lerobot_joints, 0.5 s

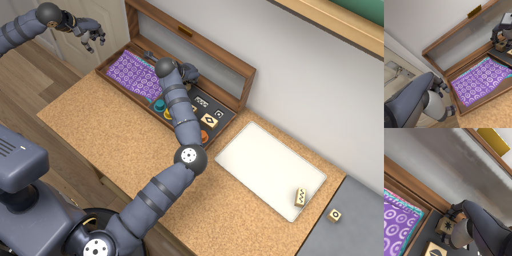R joints 101 13 -92 65 -112 76 -119, 698 -38 63, 0 0 -100, 100 -9 0, 31, tips 14 24 124, 24 70 125, 6 71 125, -10 43 56, -22 42 51. L joints 111 55 -84 93 87 -79 36, 589 274 168, -1 -9 -100, -100 9 0, 19, tips 15 -23 124, 15 -70 126, 6 -43 74, -10 -41 66, -21 -39 60. Torso joints 461. Base. Camera 55 -492 1081, 43 27 -86, 57 -82 2
{"right_j1.pos": 101.4, "right_j2.pos": 12.6, "right_j3.pos": -91.9, "right_j4.pos": 65.3, "right_j5.pos": -112.0, "right_j6.pos": 75.8, "right_j7.pos": -119.0, "right_grip.pos": 32, "right_thumb_x.pos": 13.8, "right_thumb_y.pos": 24.4, "right_thumb_z.pos": 123.9, "right_index_x.pos": 24.0, "right_index_y.pos": 70.1, "right_index_z.pos": 124.9, "right_middle_x.pos": 6.2, "right_middle_y.pos": 70.6, "right_middle_z.pos": 124.9, "right_ring_x.pos": -9.9, "right_ring_y.pos": 43.1, "right_ring_z.pos": 55.8, "right_little_x.pos": -21.9, "right_little_y.pos": 41.6, "right_little_z.pos": 50.7, "left_j1.pos": 111.4, "left_j2.pos": 55.5, "left_j3.pos": -84.3, "left_j4.pos": 92.8, "left_j5.pos": 86.6, "left_j6.pos": -79.2, "left_j7.pos": 35.6, "left_grip.pos": 20, "left_thumb_x.pos": 14.7, "left_thumb_y.pos": -22.9, "left_thumb_z.pos": 124.4, "left_index_x.pos": 15.0, "left_index_y.pos": -70.3, "left_index_z.pos": 125.6, "left_middle_x.pos": 6.2, "left_middle_y.pos": -43.2, "left_middle_z.pos": 74.2, "left_ring_x.pos": -10.2, "left_ring_y.pos": -40.6, "left_ring_z.pos": 66.0, "left_little_x.pos": -21.1, "left_little_y.pos": -39.4, "left_little_z.pos": 59.5, "t1.pos": 461.3, "forward.pos": 0.0, "left.pos": 0.0, "turn_left.pos": 0.0}

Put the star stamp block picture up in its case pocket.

{"right_j1.pos": 100.8, "right_j2.pos": 12.7, "right_j3.pos": -92.2, "right_j4.pos": 65.6, "right_j5.pos": -112.5, "right_j6.pos": 75.2, "right_j7.pos": -118.5, "right_grip.pos": 17, "right_thumb_x.pos": 14.7, "right_thumb_y.pos": 40.4, "right_thumb_z.pos": 120.0, "right_index_x.pos": 23.4, "right_index_y.pos": 62.4, "right_index_z.pos": 123.0, "right_middle_x.pos": 6.3, "right_middle_y.pos": 63.6, "right_middle_z.pos": 122.7, "right_ring_x.pos": -10.2, "right_ring_y.pos": 42.7, "right_ring_z.pos": 55.7, "right_little_x.pos": -21.1, "right_little_y.pos": 40.8, "right_little_z.pos": 51.4, "left_j1.pos": 111.4, "left_j2.pos": 55.5, "left_j3.pos": -84.3, "left_j4.pos": 92.8, "left_j5.pos": 86.6, "left_j6.pos": -79.2, "left_j7.pos": 35.6, "left_grip.pos": 19, "left_thumb_x.pos": 14.6, "left_thumb_y.pos": -23.6, "left_thumb_z.pos": 124.5, "left_index_x.pos": 14.8, "left_index_y.pos": -70.1, "left_index_z.pos": 125.6, "left_middle_x.pos": 6.1, "left_middle_y.pos": -43.3, "left_middle_z.pos": 74.0, "left_ring_x.pos": -10.3, "left_ring_y.pos": -40.6, "left_ring_z.pos": 66.2, "left_little_x.pos": -21.4, "left_little_y.pos": -39.1, "left_little_z.pos": 59.3, "t1.pos": 461.3, "forward.pos": 0.1, "left.pos": 0.0, "turn_left.pos": 0.0}
